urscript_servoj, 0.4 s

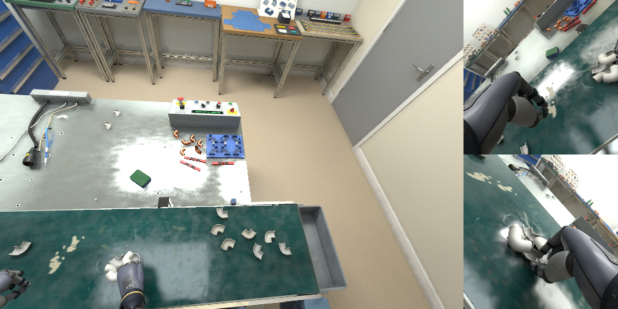R joints 67 22 -95 104 18 -60 75, 531 49 156, 19 11 -98, 88 42 22, 4, tips 15 33 125, 15 61 126, 6 43 74, -10 40 66, -21 39 59. L joints 40 67 -35 123 55 -72 38, 507 288 291, 6 -2 -100, -99 16 -6, 0, tips 14 -39 123, 19 -50 125, 6 -44 68, -10 -41 61, -22 -40 55. Torso joints 762. Base. Camera 492 -205 1011, 55 -13 -83, -4 -99 13
servoj([1.1776, 0.3913, -1.6650, 1.8106, 0.3193, -1.0506, 1.3141]) # right
rq_move(244) # right
set_thumb([0.015, 0.033, 0.125]) # right
set_index([0.015, 0.061, 0.126]) # right
set_middle([0.006, 0.043, 0.074]) # right
set_ring([-0.010, 0.040, 0.066]) # right
set_little([-0.021, 0.039, 0.059]) # right
servoj([0.7014, 1.1770, -0.6171, 2.1549, 0.9675, -1.2537, 0.6577]) # left
rq_move(255) # left
set_thumb([0.014, -0.039, 0.123]) # left
set_index([0.019, -0.050, 0.125]) # left
set_middle([0.006, -0.044, 0.068]) # left
set_ring([-0.010, -0.041, 0.061]) # left
set_little([-0.022, -0.040, 0.055]) # left
set_torso([0.762])
set_base([0.000, 0.000, 0.0000])

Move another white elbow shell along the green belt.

servoj([1.1816, 0.3865, -1.6836, 1.7996, 0.3104, -1.0399, 1.3324]) # right
rq_move(255) # right
set_thumb([0.016, 0.041, 0.125]) # right
set_index([0.017, 0.054, 0.126]) # right
set_middle([0.006, 0.043, 0.073]) # right
set_ring([-0.010, 0.041, 0.066]) # right
servoj([0.7056, 1.1757, -0.6160, 2.1516, 0.9721, -1.2566, 0.6543]) # left
set_thumb([0.014, -0.043, 0.122]) # left
set_index([0.019, -0.052, 0.125]) # left
set_ring([-0.010, -0.042, 0.061]) # left
set_little([-0.021, -0.040, 0.055]) # left
set_torso([0.760])
set_base([0.000, 0.000, -0.0004])
